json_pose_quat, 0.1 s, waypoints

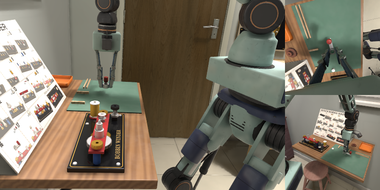R 392 -317 859, 0 0 -100, -94 34 0, 24. Base. Camera 689 492 1137, -46 -81 -35, -88 47 7
{"arm": {"position": [0.392, -0.317, 0.859], "rotation": [0.002, -0.574, 0.819, 0.000], "gripper": 0.024}, "base": [0.000, 0.000, 0.000]}

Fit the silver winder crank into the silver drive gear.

{"arm": {"position": [0.402, -0.294, 0.871], "rotation": [0.002, -0.576, 0.817, -0.001], "gripper": 0.018}}
